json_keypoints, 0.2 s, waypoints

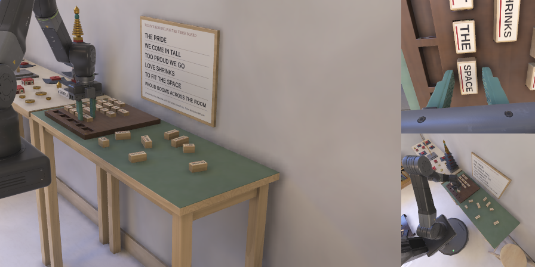R 471 267 773, 0 1 -100, 100 2 0, 38. Base. Camera -294 -1294 1324, 60 72 -34, 77 -63 3
{"arm": {"points": [470.3, 266.4, 893.3, 441.5, 266.8, 773.2, 499.5, 267.7, 773.3]}, "base": [0.0, 0.0, 0.000]}

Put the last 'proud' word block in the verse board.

{"arm": {"points": [469.8, 264.0, 902.3, 441.2, 265.0, 782.2, 499.2, 265.7, 782.4]}, "base": [-0.1, -0.2, 0.000]}
